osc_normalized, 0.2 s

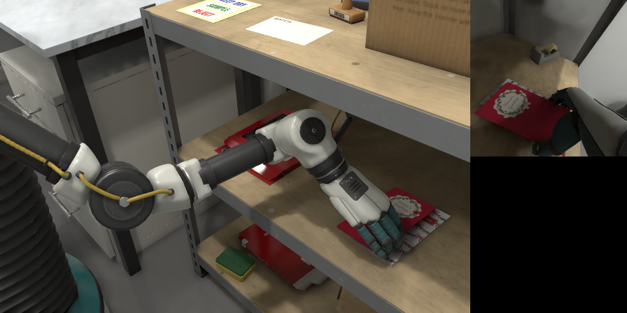R 646 -575 28, 28 -1 -96, -5 -100 0, 83, tips 15 -1 124, 21 99 125, 4 96 125, -12 96 121, -28 102 104. Camera 118 -886 619, 49 65 -58, 75 -65 -9

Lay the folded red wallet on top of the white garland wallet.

[0.055, -0.078, -0.032, -0.004, 0.009, -0.005, -0.43, 0.000, 0.000, 0.000, 0.000, 0.000, 0.000, 0.000, 0.000, 0.000, 0.000, 0.000, 0.000, 0.000, 0.000, 0.000]
